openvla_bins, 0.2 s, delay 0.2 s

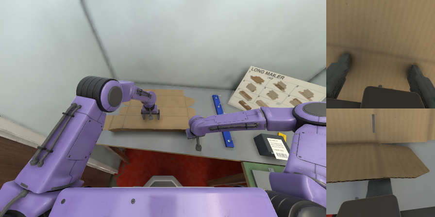R 188 179 680, 12 49 87, 98 -20 -2, 0. L -86 66 794, 0 60 80, 100 2 -2, 94. Base. Head 0 53. Camera 685, 0 -61 -79

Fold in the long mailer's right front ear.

128 128 128 128 128 128 0 128 128 128 128 128 128 255 128 128 128 128 128
